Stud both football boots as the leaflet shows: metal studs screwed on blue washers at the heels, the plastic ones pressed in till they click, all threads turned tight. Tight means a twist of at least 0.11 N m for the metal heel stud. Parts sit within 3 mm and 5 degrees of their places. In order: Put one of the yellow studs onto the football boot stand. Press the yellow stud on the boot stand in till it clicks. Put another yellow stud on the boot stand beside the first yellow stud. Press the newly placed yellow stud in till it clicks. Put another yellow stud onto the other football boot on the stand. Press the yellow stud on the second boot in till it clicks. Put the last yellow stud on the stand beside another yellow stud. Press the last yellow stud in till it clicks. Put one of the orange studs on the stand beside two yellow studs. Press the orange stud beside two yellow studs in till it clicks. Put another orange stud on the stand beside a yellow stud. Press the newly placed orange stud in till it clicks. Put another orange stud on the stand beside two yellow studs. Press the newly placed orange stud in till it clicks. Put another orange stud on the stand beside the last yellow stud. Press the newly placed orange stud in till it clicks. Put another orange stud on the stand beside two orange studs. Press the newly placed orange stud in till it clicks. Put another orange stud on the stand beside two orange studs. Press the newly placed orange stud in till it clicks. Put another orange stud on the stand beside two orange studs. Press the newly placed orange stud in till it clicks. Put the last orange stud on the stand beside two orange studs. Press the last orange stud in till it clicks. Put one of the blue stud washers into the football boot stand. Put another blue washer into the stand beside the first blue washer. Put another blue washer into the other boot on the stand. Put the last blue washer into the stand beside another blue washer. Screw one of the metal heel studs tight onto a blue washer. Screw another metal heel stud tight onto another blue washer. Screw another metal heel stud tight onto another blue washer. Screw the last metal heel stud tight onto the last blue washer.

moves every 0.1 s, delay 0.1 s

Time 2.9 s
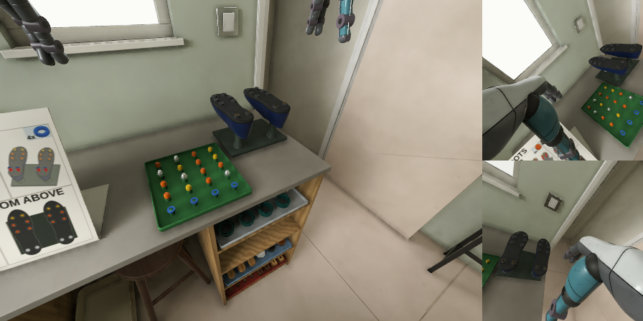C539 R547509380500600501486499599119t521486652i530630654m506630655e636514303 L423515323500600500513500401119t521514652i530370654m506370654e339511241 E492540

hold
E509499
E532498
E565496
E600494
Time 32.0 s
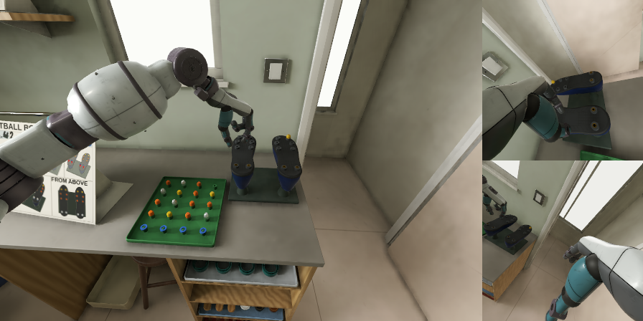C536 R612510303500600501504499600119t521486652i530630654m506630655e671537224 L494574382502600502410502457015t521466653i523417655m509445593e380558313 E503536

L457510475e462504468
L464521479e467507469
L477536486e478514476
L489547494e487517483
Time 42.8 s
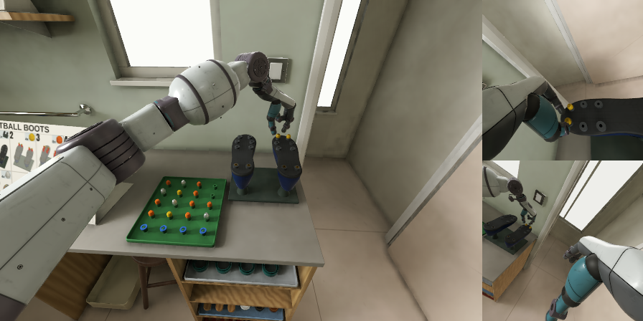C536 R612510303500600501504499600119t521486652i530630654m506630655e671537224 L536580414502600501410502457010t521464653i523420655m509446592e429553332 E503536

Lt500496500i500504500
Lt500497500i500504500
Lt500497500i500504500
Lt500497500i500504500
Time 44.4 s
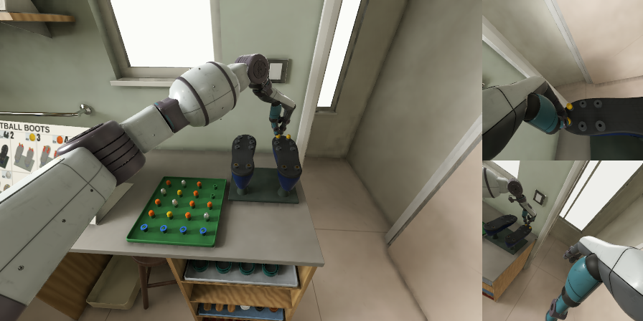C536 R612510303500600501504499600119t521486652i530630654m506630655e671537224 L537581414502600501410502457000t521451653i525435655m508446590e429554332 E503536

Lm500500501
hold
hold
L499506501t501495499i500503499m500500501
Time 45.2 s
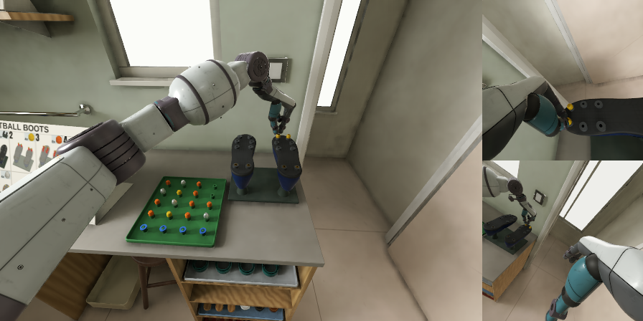C536 R612510303500600501504499600119t521486652i530630654m506630655e671537224 L536580414501600501410502457000t521454653i525436655m508446591e429554332 E503536

L476485489i499488499e474495496
L463490484i499494499e460499492
L455495480e452504488
L450499478e450508485
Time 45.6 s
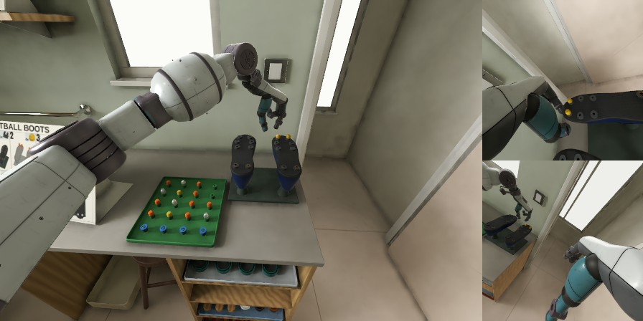C536 R612510303500600501504499600119t521486652i530630654m506630655e671537224 L528574410501600502410502457014t521466653i523418655m508446593e419552331 E503536

L449500477i500499500e449506482
L449499477
L449499476
L449499477
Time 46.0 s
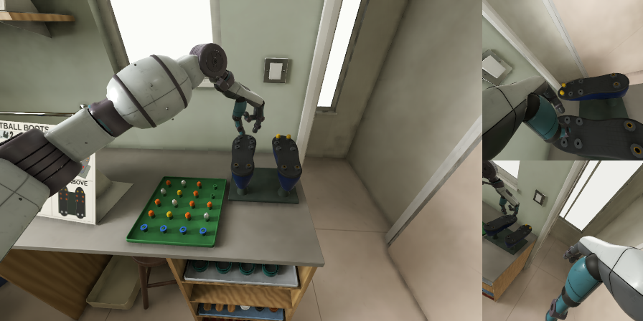C536 R612510303500600501504499600119t521486652i530630654m506630655e671537224 L504573399502600502410502457015t521466653i523418655m508446593e398555323 E503536

L449499477
L449500477e457502473
L450503477e458501471
L451510478e460504469
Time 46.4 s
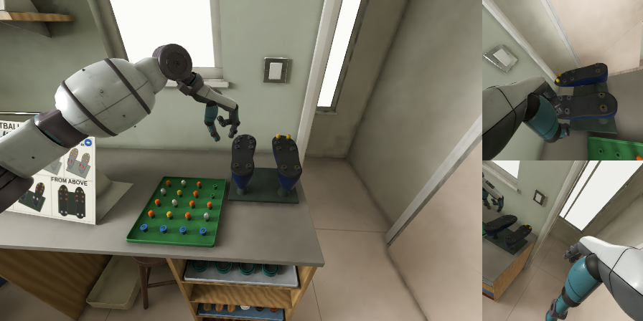C536 R612510303500600501504499600119t521486652i530630654m506630655e671537224 L486573390502600502410502457015t521466653i523418655m508446593e379557312 E503536

L454520479e463510467
L458530481e466513466
L461536483e470513467
L463539484e471511466
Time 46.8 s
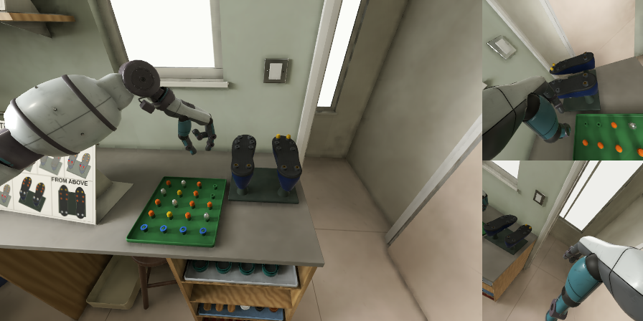C536 R612510303500600501504499600119t521486652i530630654m506630655e671537224 L465582381502600502410502457015t521466653i523418655m508446593e363561298 E503536

L464539484e473509466
L466538484e476506468
L468537486
L475533489
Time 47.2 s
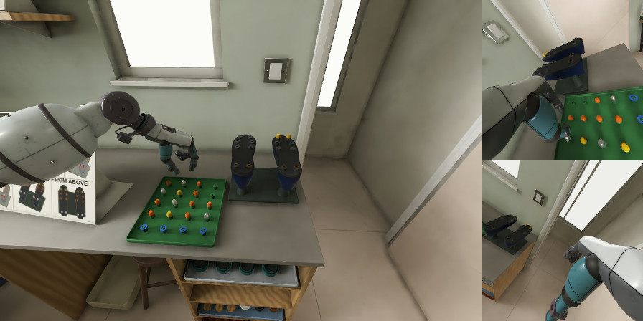C536 R612510303500600501504499600119t521486652i530630654m506630655e671537224 L452596375502600501410502457015t521466653i523418655m508446593e352564284 E503536

L483528492
L492522496
L497518499
L499513500
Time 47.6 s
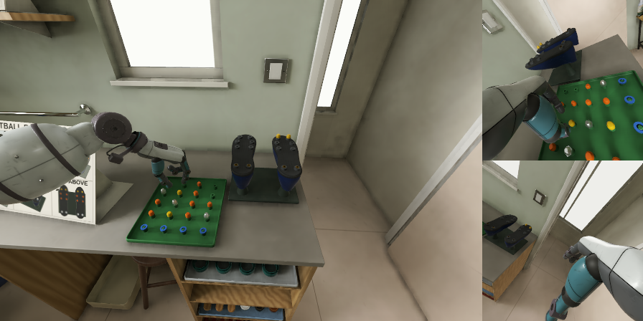C536 R612510303500600501504499600119t521486652i530630654m506630655e671537224 L444609371502600501410502457015t521466653i523418655m508446593e347567276 E503536

L499509500
L500504500
hold
hold
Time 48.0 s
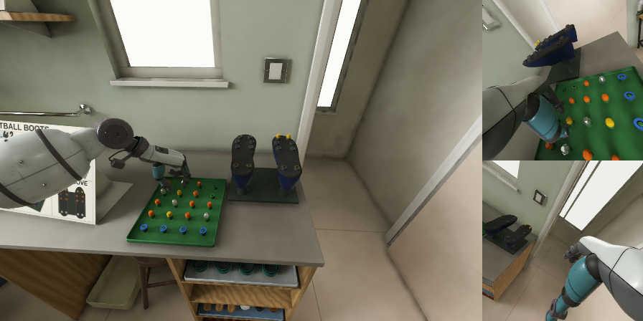C536 R612510303500600501504499600119t521486652i530630654m506630655e671537224 L444612371502600501410502457015t521466653i523418655m508446593e347568276 E503536

L500500500
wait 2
L501507500i500501500
L502513500t501494499i501507499m500500499
L502515500t500499500i500502500m500500501
L501512500t500496499i500505499m500499500
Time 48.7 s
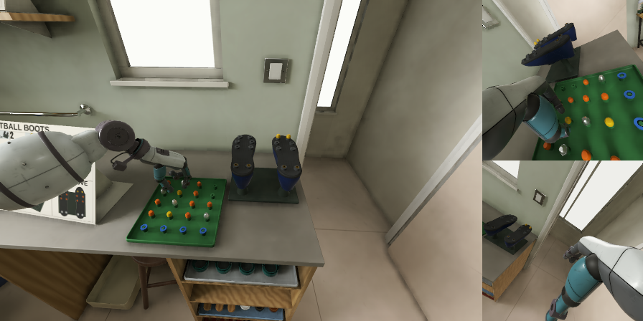C536 R612510303500600501504499600119t521486652i530630654m506630655e671537224 L444615371501600501410502457012t521465653i523420655m508446592e347569276 E503536

L500509500t500501500i500498500m500500501
L500506500i500498500
Lt500501501
hold
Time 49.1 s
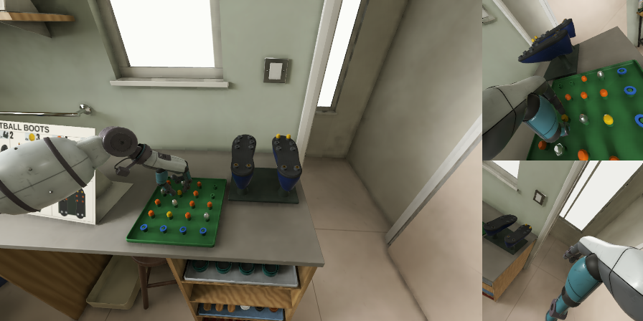C536 R612510303500600501504499600119t521486652i530630654m506630655e671537224 L444619371502600501410502457010t521464653i524421654m509446593e348571275 E503536

hold
L500501500
hold
hold
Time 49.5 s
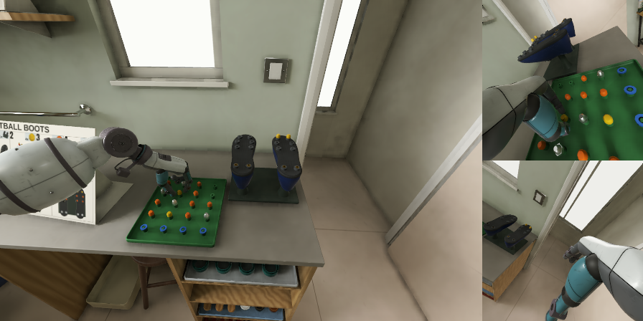C536 R612510303500600501504499600119t521486652i530630654m506630655e671537224 L444619371502600501410502457011t521464653i523420655m509446593e348571275 E503536

hold
Lt500496500i500502500
Lt500494500i500504500
hold
Lt500495500i500504500
Lt500501500i501504500
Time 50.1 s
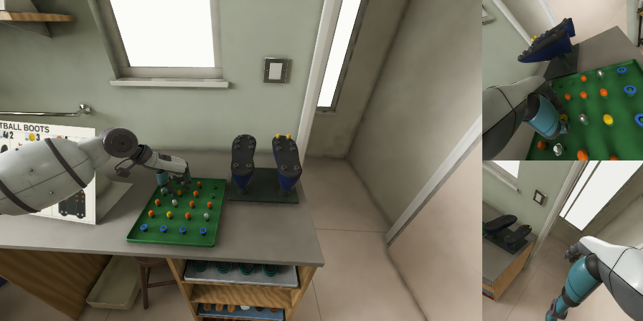C536 R612510303500600501504499600119t521486652i530630654m506630655e671537224 L444619371502600501410502457005t521459653i524423655m509446593e348571275 E503536

Lt500501499i501504500
Lt500496499i500502500m500500499
Lt501488497i501506498m500500497
Lt501485496i501509496m500501496
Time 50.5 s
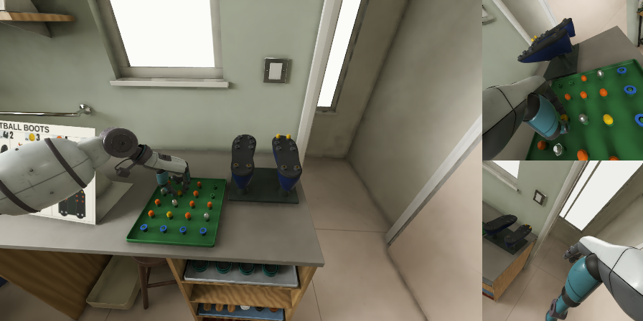C536 R612510303500600501504499600119t521486652i530630654m506630655e671537224 L444619371502600501410502457004t521460653i524426655m508446593e348571275 E503536

Li501510496m500500496
Li502511497m500500496
Lm500500496
Lt502487497i502512497m500500496
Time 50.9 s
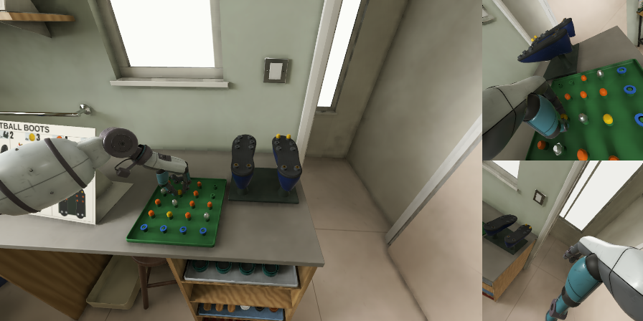C536 R612510303500600501504499600119t521486652i530630654m506630655e671537224 L444619371502600501410502457000t521456653i524426654m509446588e348571275 E503536

Lm500500496
Li501512496m500500496
Lt503486496m500500496
L501498500i502513495
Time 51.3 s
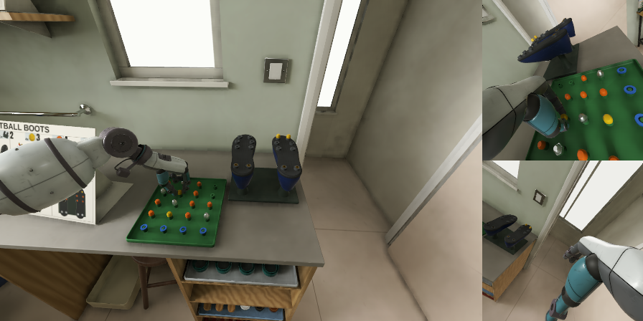C536 R612510303500600501504499600119t521486652i530630654m506630655e671537224 L444619371502600501410502457000t521457653i524426655m509446583e348571275 E503536

L500495500t503485495m500499497
L500490500
L501485500e499492502
L504477502i502515495m500499499
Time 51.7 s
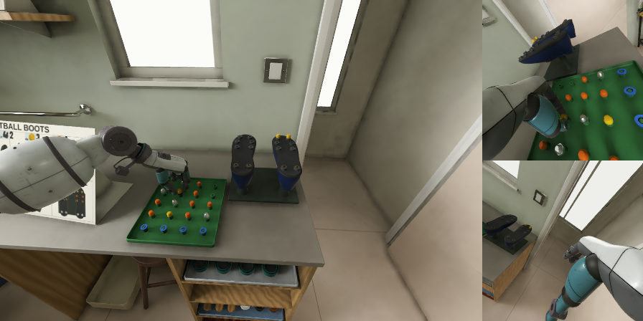C536 R612510303500600501504499600119t521486652i530630654m506630655e671537224 L444617371502600501410502457000t521456653i524426654m509445579e348570275 E503536

L509469506t502485495m500499500
L517463512
L525460518
L530459521e523491534
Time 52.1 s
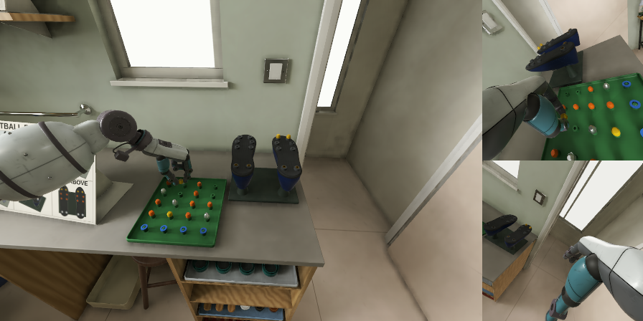C536 R612510303500600501504499600119t521486652i530630654m506630655e671537224 L448606374502600501410502457001t521456653i524426654m509444579e350567280 E503536

L532459522e526488536
L532459522e528486536
L532459522
L534463523
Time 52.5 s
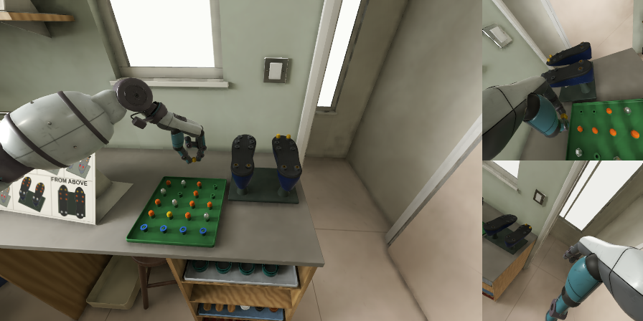C536 R612510303500600501504499600119t521486652i530630654m506630655e671537224 L461588383501600501410502457001t521456653i524426654m509444579e360563295 E503536

L537467525
L540476528
L543485530e541489532
L546495531e543493529
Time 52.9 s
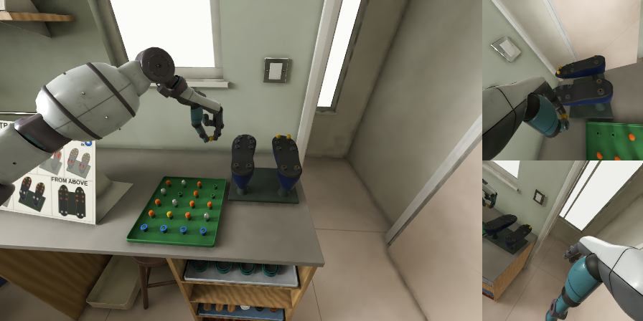C536 R612510303500600501504499600119t521486652i530630654m506630655e671537224 L476574393502600500410502457001t521456653i524426654m509444579e375558309 E503536

L546500531e546495528
L546503531e546495525
L544504530e545494522
L538507527
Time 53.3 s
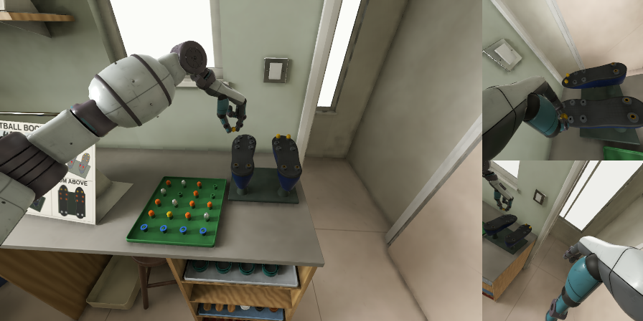C536 R612510303500600501504499600119t521486652i530630654m506630655e671537224 L495573406501600500410501457001t521456653i524426654m509444579e395555322 E503536

L529513521
L518517513
L508518506
L501516502
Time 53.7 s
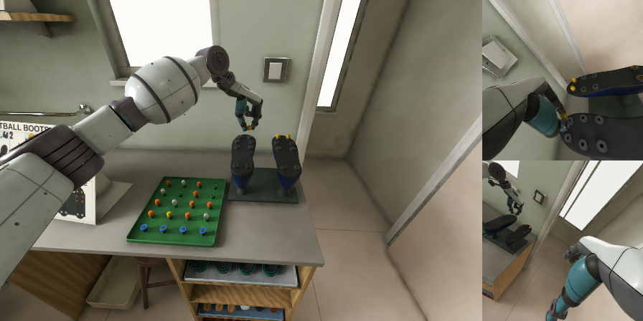C536 R612510303500600501504499600119t521486652i530630654m506630655e671537224 L508577415501600500410501457001t521456653i524426654m509444579e409555327 E503536

L499512500
L499506500
hold
L500501500
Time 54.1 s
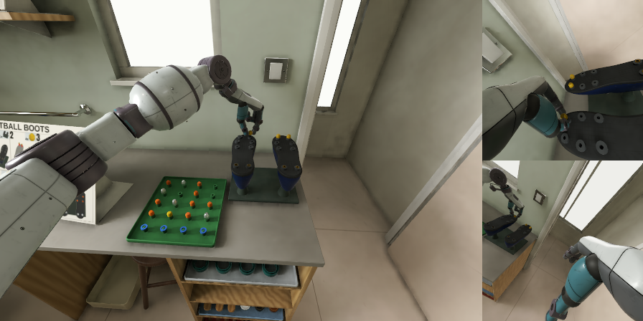C536 R612510303500600501504499600119t521486652i530630654m506630655e671537224 L508582415501600501410502457001t521456653i524426654m509444579e409557327 E503536

hold
hold
hold
L500501499
hold
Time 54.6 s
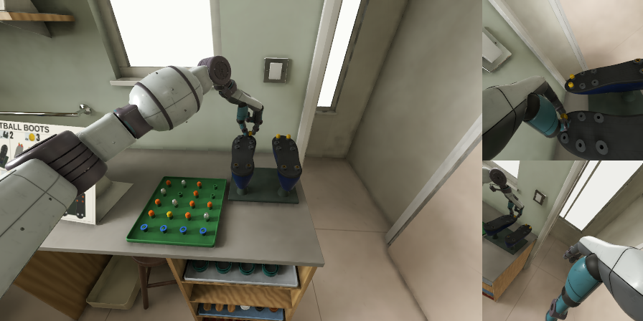C536 R612510303500600501504499600119t521486652i530630654m506630655e671537224 L508583415501600501410502457001t521456653i524426654m509444579e409558327 E503536

L500503499
L500503500
L500504500
L500504500t503485495
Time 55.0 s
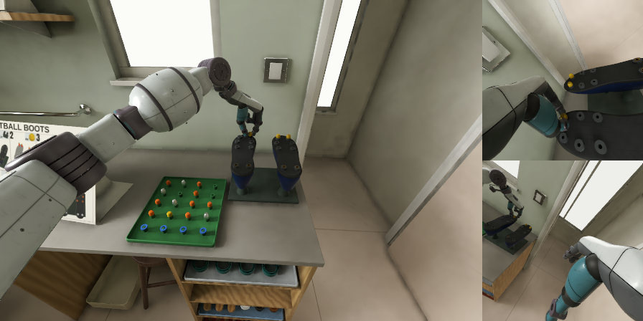C536 R612510303500600501504499600119t521486652i530630654m506630655e671537224 L508584415501600501410502457001t521456653i524426654m509444579e408558327 E503536

hold
hold
hold
Lt501492498i501508498
Lt499500500i500501500
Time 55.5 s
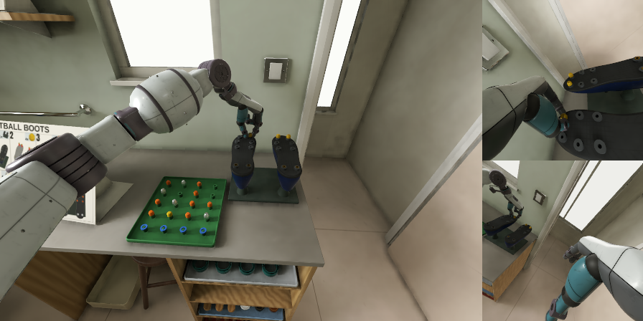C536 R612510303500600501504499600119t521486652i530630654m506630655e671537224 L508585415502600501410502457000t521456653i524426654m509444579e408559326 E503536

Lt500501500i500499500
hold
Lt501500500i500499500
Lt501501500
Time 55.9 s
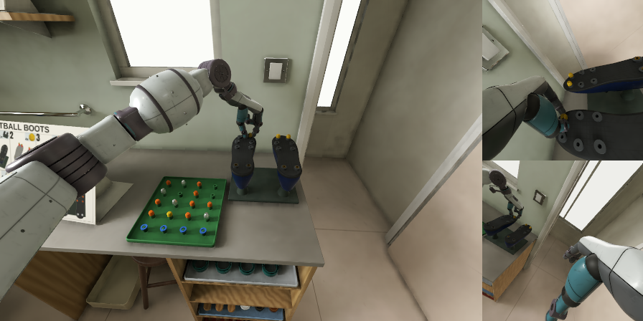C536 R612510303500600501504499600119t521486652i530630654m506630655e671537224 L508585415502600501410502457004t521458653i524424655m509444579e408559327 E503536

Lt500504500i499496500
Lt500505499i499496499
Lt500504500m500500501
Lt500503500i500499500m500502505
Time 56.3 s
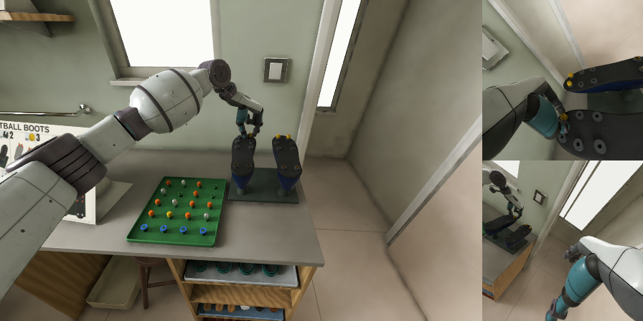C536 R612510303500600501504499600119t521486652i530630654m506630655e671537224 L508585415501600501410502457009t521461653i523420655m509444579e408559326 E503536

Li500501501m500500507
L500499500m500503507
L500497500i500501500m500500508
L500493500m500500506
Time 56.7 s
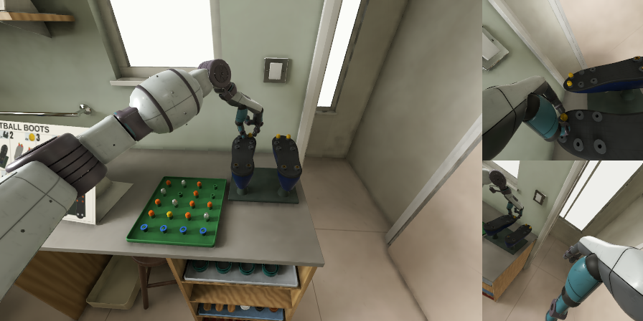C536 R612510303500600501504499600119t521486652i530630654m506630655e671537224 L508585415501600501410502457011t521463653i523420655m509445584e408559326 E503536

L501490500
L503488501m500500502
L503491501m500500502
hold
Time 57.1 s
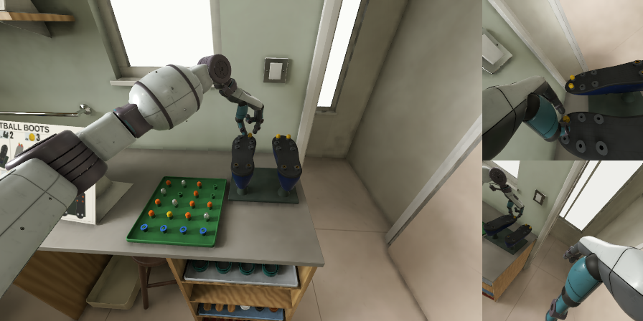C536 R612510303500600501504499600119t521486652i530630654m506630655e671537224 L509581415502600501410502457011t521463653i523420655m509446592e409557327 E503536

L500499500
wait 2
Lt500497500i500503500
Lt500496500i500505500
Lt500496500
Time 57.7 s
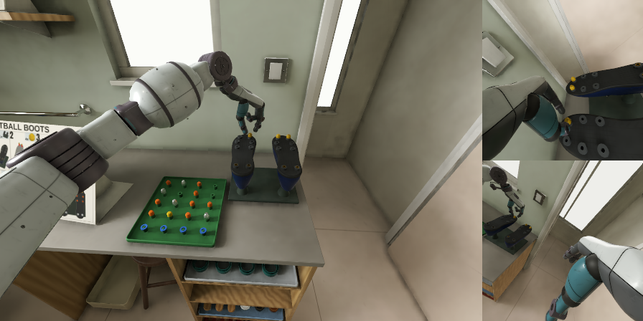C536 R612510303500600501504499600119t521486652i530630654m506630655e671537224 L509580415501600501410502457010t521463653i523421655m509446593e410556327 E503536

Lt500496500i501505500
Lt500497500i501505500
Lt500496500i501505500
Lt500496500i500505500
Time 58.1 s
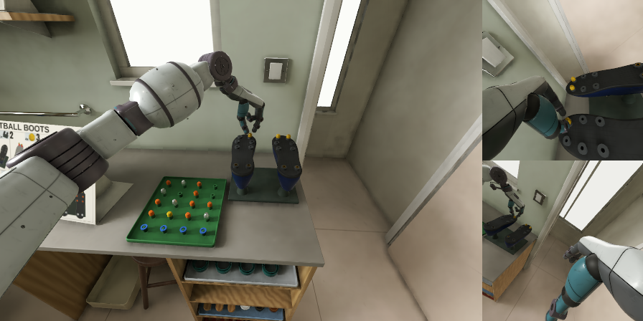C536 R612510303500600501504499600119t521486652i530630654m506630655e671537224 L509580415501600501410502457001t521458653i524427655m509446593e410556327 E503536

Lt500496500i500505500
Lt500496500i501505500
Lt500496500
L500502500t499496500
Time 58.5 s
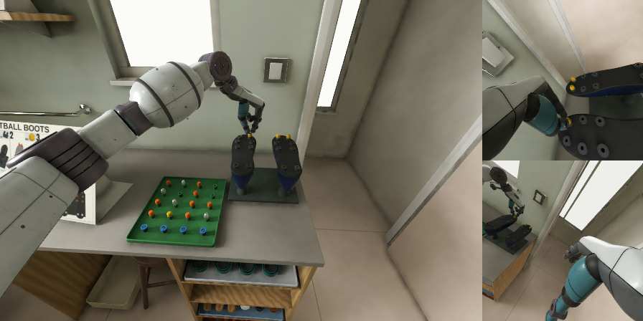C536 R612510303500600501504499600119t521486652i530630654m506630655e671537224 L509580415501600501410502457000t522453653i525433655m509446593e410556327 E503536

L500504500t500499500
L500507501t501494498i501508498m500500499e498500499
L500509501m500500497
L499511500m500500496
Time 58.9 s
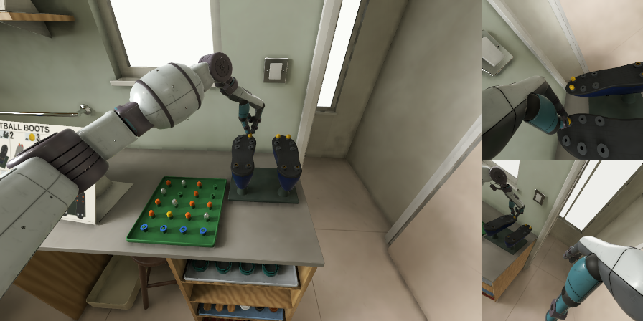C536 R612510303500600501504499600119t521486652i530630654m506630655e671537224 L509581416502600501410502457000t521451653i525434655m509446593e409557327 E503536

L499514501
L499514501m500500498
hold
hold
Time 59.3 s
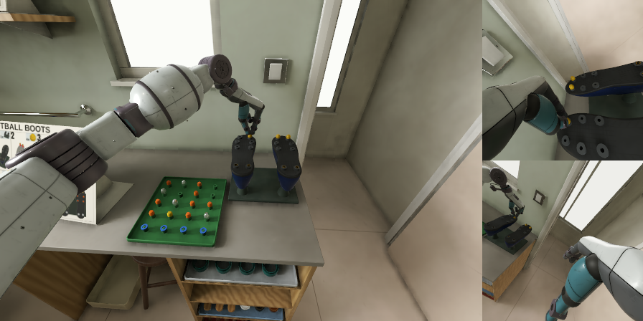C535 R612510303500600501504499600119t521486652i530630654m506630655e671537224 L509581416502600502410503457000t521451653i525435655m509446589e409557328 E503536

L500506501t501495499
L500498501t501500499i500501499m500500501
L499492500t501509500i499491500m500500503
L497486498t501514500i498484500m500500504
L490483490t500513501i498484500
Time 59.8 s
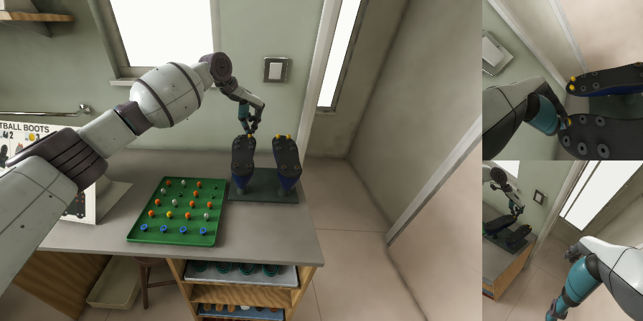C536 R612510303500600501504499600119t521486652i530630654m506630655e671537224 L509580415501600501410502457000t521453653i525434655m509446590e409556327 E503536

L481484480
L471490471i499496500e461499485
L464496465
L460499461
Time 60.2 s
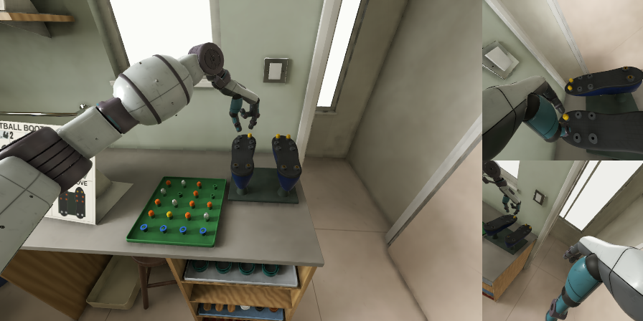C536 R612510303500600501504499600119t521486652i530630654m506630655e671537224 L504574410501600502410502457014t522466653i523418655m509446592e400555324 E503536

L460499460
L460498460
L461499460e455502469
L461503460e457502467
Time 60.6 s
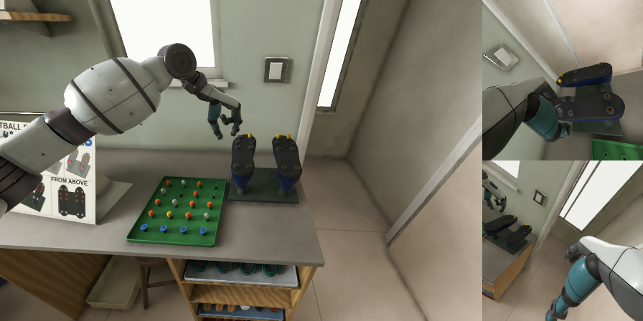C536 R612510303500600501504499600119t521486652i530630654m506630655e671537224 L486573392501600502410502457015t522466654i523418655m509446592e380557313 E503536

L461509460e458504464
L463519463e460506462
L465527465
L467531467
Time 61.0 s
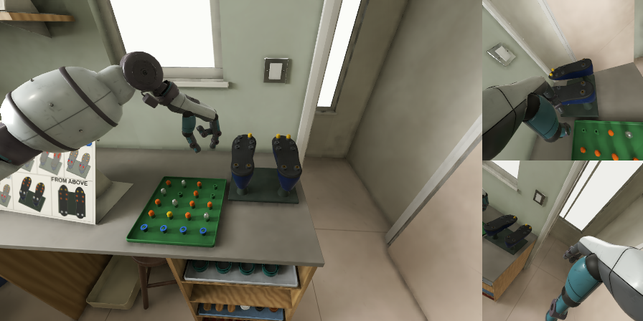C536 R612510303500600501504499600119t521486652i530630654m506630655e671537224 L470577376501600502410502457015t522466654i523418655m509446592e362559298 E503536

L467533467
L467534467
L468534468
L469533469
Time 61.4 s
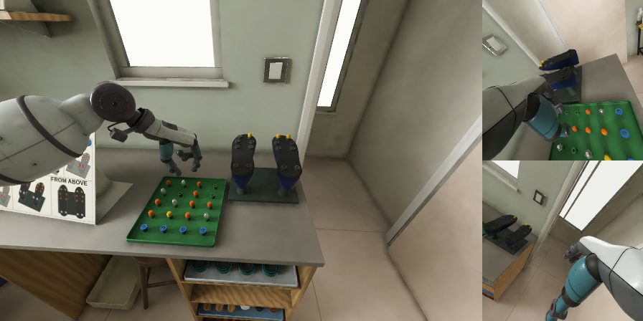C536 R612510303500600501504499600119t521486652i530630654m506630655e671537224 L458588363501600502410502457015t522466654i523418655m509446592e348562279 E503536

L471532471
L477530477
L484527484
L492522491e494497487
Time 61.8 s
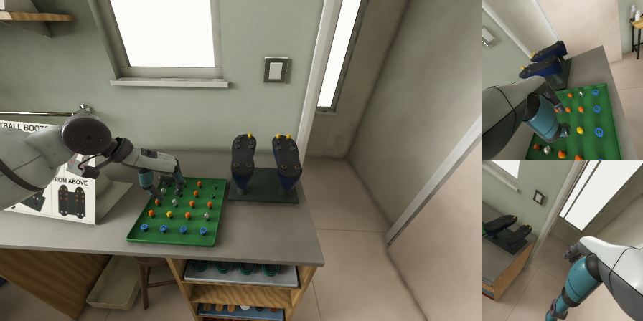C536 R612510303500600501504499600119t521486652i530630654m506630655e671537224 L446602351502600502410502457015t522466654i523418655m509446592e338561262 E503536

L496518497
L499513500
L500510500
hold
